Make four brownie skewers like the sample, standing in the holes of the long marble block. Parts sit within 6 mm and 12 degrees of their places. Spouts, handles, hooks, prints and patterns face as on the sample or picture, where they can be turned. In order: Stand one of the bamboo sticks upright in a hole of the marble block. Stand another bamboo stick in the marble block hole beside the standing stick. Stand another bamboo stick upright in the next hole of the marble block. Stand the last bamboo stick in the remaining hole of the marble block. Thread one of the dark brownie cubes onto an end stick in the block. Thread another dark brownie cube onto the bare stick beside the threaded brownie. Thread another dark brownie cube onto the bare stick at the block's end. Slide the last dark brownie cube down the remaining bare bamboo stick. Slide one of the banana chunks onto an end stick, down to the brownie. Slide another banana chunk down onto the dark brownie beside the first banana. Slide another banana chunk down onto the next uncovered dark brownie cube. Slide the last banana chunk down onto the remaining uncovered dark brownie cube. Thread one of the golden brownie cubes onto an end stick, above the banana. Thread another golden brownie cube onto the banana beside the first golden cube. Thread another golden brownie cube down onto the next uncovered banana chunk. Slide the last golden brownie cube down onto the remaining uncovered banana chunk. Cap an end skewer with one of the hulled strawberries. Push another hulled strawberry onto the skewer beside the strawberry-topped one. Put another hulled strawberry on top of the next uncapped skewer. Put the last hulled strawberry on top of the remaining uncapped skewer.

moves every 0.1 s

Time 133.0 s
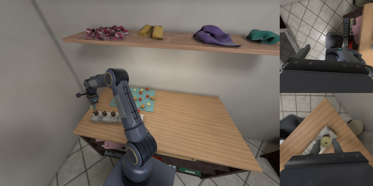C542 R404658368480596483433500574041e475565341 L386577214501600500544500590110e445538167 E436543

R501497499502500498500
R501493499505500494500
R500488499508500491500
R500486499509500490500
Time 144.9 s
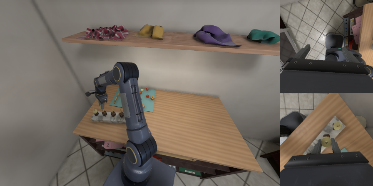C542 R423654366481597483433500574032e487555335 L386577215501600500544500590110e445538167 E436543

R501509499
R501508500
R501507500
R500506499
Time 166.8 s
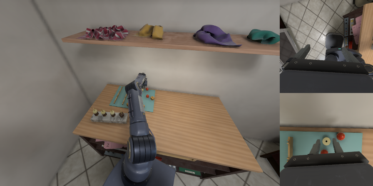C542 R508680461503591542600500493042e492602363 L386577214501600500544500590110e445538167 E436543

hold
hold
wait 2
R500497498
hold
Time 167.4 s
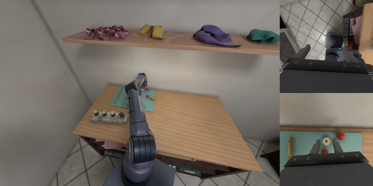C542 R508680461503591542600500493042e492602363 L386577214501600500544500590110e445538167 E436543

hold
R501499499
hold
R501503499
R500510498
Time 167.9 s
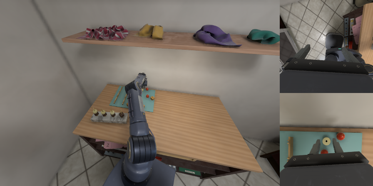C542 R508680461503591542600500493042e492602363 L386577214501600500544500590110e445538167 E436543

R500516498
R500519498
R500518499501499501500
R500515499
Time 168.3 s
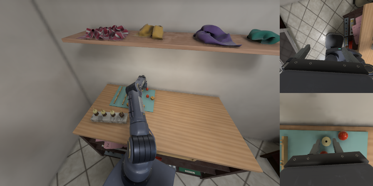C542 R508688461503591542600500493042e492607364 L386577214501600500544500590110e445538167 E436543

R501511498
hold
R500500499
R500499499500500500490
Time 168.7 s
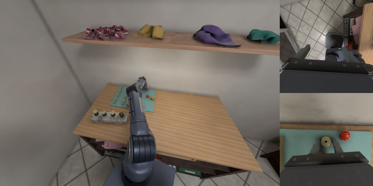C542 R508691461502590543600500494042e493608364 L386577214501600500544500590110e445538167 E436543

hold
hold
hold
hold
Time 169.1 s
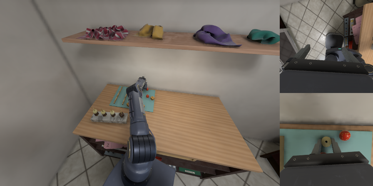C542 R508691461502591542600500494033e493609364 L386577214501600500544500590110e445538167 E436543

hold
R500496498
R499485497500500500497e495490498
R497472494500500500496e489479495
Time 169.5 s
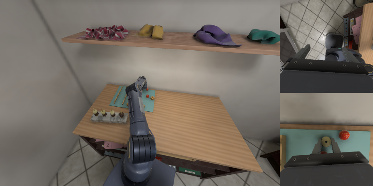C542 R508688460502591542600500494030e492607364 L386577214501600500544500590110e445538167 E436543

R491466481500502500509
R485469467500503500500
R488481472
R496493488
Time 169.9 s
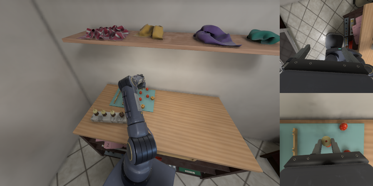C542 R504678451503590543600500491031e484590359 L386577214501600500544500590110e445538167 E436543

hold
hold
hold
R495495488500501500500
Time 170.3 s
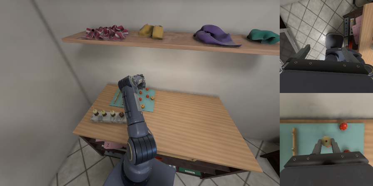C542 R503678450504591542600500491032e484590358 L386577214501600500544500590110e445538167 E436543

R489491476
R483486464500502500500
R481485458500503500500
R479484455500504500500
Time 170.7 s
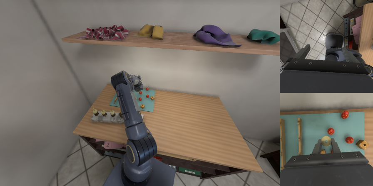C542 R496673435505590542599501488032e478576350 L386577214501600500544500590110e445538167 E436543

R479484454500504500500
R479484454500503500500
R480485455500503500500
R479484454499503500500e478477462
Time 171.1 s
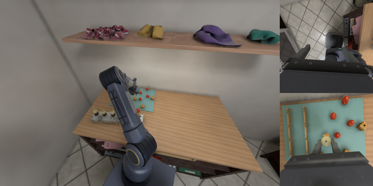C542 R487666416507590542598501483032e471562336 L386577215501600500544500590110e445538167 E436543

R479484454499504500500e477481461
R478485455500504500500
R479485455500503500500
R479484455500503499500
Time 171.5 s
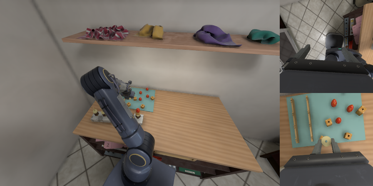C542 R478660396509590542598501478032e463554318 L386577215501600500544500590110e445538167 E436543

R479484455500503499500
R479485455499503500500
R479485456499504500500
R480485456500504500500
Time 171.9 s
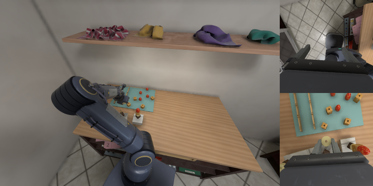C542 R469653377511591541596500473032e456550296 L386577215501600500544500590110e445538167 E436543

R480486457500503500500
R484488464500502500500e489506452
R488491474500502500500
R494496487
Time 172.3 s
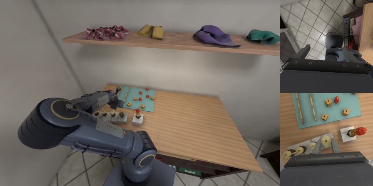C542 R462649364513590541595500470032e452552276 L386577215501600500544500590110e445538167 E436543

hold
hold
hold
hold
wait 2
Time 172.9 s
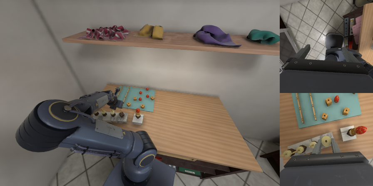C542 R462649364513590541595500470032e452552275 L386577215501600500544500590110e445538167 E436543

R501500500
hold
R501500500
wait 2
R503506500
R504513499
